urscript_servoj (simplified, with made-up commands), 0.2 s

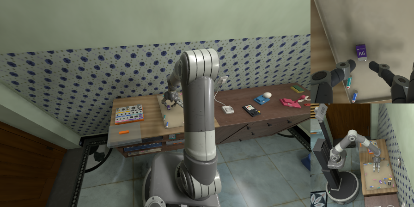R joints -14 35 -7 106 -6 47 80, 590 75 919, 0 0 -100, 3 -100 0, 29, tips 0 -27 176, 30 119 162, 0 25 178, -30 125 157. Torso joints 788. Base. Camera 16 162 1652, 62 4 -78, 7 -100 0
servoj([-0.2422, 0.6043, -0.1254, 1.8418, -0.1054, 0.8142, 1.3891])
rq_move(206)
set_thumb([0.000, -0.027, 0.176])
set_index([0.030, 0.119, 0.162])
set_middle([0.000, 0.025, 0.178])
set_ring([-0.030, 0.125, 0.157])
set_torso([0.788])
set_base([0.000, 0.000, 0.0000])

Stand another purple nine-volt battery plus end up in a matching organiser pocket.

servoj([-0.2203, 0.6062, -0.0979, 1.8452, -0.1260, 0.8051, 1.2967])
rq_move(205)
set_index([0.030, 0.123, 0.158])
set_middle([0.000, 0.026, 0.178])
set_base([0.000, 0.000, -0.0001])
